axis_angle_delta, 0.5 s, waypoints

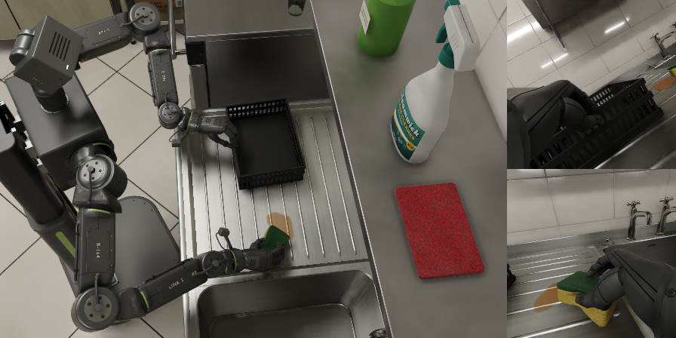R 394 -496 39, 70 36 -62, 58 -79 19, 35, tips 15 13 105, 17 58 105, 3 63 106, -11 59 103, -24 57 92. L 449 -181 77, 42 -53 -74, -67 37 -64, 3, tips 14 -31 104, 17 -48 105, 4 -44 105, -11 -42 102, -23 -44 92. Camera 70 -890 1348, 27 41 -87, 86 -51 2

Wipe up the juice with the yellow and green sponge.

right position: 2.7 4.1 -1.1; rotation: -0.12 0.03 0.99 0.7; gripper: 1.9; thumb: -0.2 0.8 -0.1; index: 0.0 0.0 0.0; middle: 0.0 -0.3 -0.1; ring: 0.1 -0.2 -0.1; little: 0.1 -0.1 0.0
left position: 0.1 0.0 0.0; rotation: -0.02 -0.04 -1.00 4.8; gripper: 0.0; thumb: 0.0 -1.6 -0.6; index: 0.0 1.1 -0.4; middle: -0.1 0.2 -0.2; ring: 0.0 -0.1 0.0; little: 0.0 0.1 0.0
